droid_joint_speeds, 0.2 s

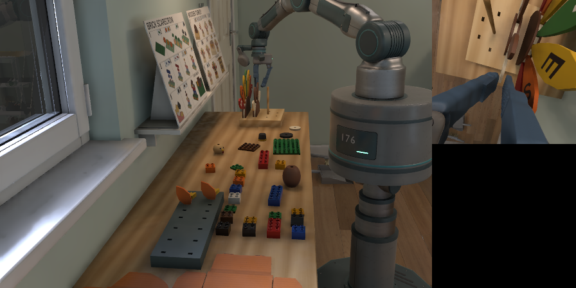R joints 105 65 53 6 68 37, -133 -695 134, 12 7 -99, 58 -81 1, 12. Torso joints 193. Base. Camera 1433 776 569, -63 -71 -31, -74 67 -4

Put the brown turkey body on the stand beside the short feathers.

[0.01, -0.18, 0.01, -0.01, 0.17, 0.01, 0.87, 0.000, 0.000, 0.000, 0.00]
